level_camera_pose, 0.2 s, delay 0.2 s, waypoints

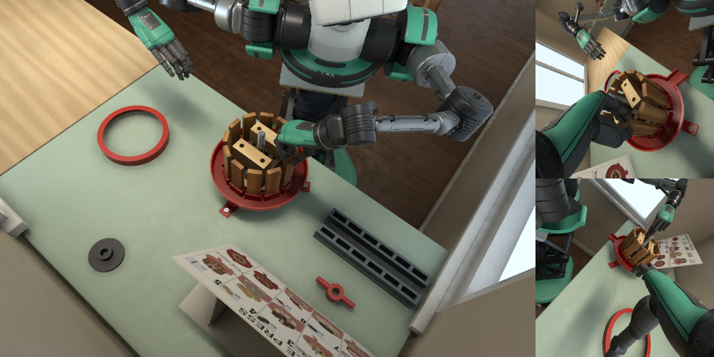R -222 703 749, 0 100 0, 77 0 -64, 96, tips 15 -36 107, 21 130 107, 4 130 108, -13 130 105, -32 123 85. L 93 702 457, -16 98 -15, 74 2 -67, 7, tips 15 -35 124, 24 -57 125, 6 -57 125, -10 -43 56, -22 -42 51. Base. Camera 895, 5 87 49, 100 -6 0
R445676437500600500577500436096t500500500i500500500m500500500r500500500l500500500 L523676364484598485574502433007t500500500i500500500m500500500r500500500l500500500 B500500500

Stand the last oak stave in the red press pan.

Rl501502497 L523679364484598485574502433000t500496499i499502500m500503499
